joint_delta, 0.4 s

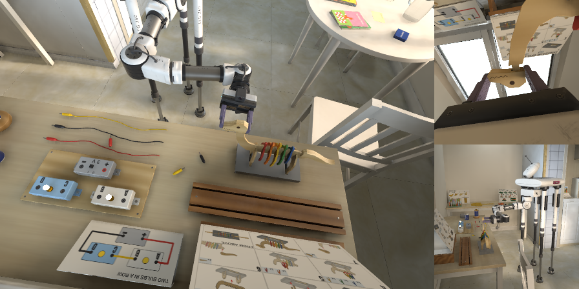R joints 42 82 -95 112 -10 -102 87, 869 6 940, 86 -51 1, 51 86 -8, 71. Torso joints 529. Base. Camera 1141 -206 1432, -41 24 -88, 38 92 8

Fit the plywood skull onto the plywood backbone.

R499496496497495501503491 B500500500
